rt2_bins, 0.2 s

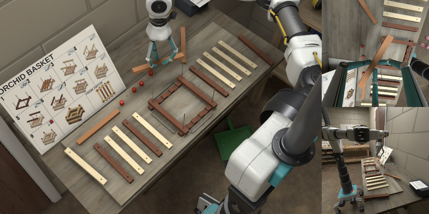R 539 -152 194, -2 4 -100, -93 36 3, 23, tips 0 -20 200, 15 8 198, -15 8 198. Base. Camera -75 430 1264, 38 -36 -85, -70 -71 -1

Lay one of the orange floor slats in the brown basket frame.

0 109 134 133 130 132 84 244 128 128 128 128 128 128 128 128 128 128 128 128
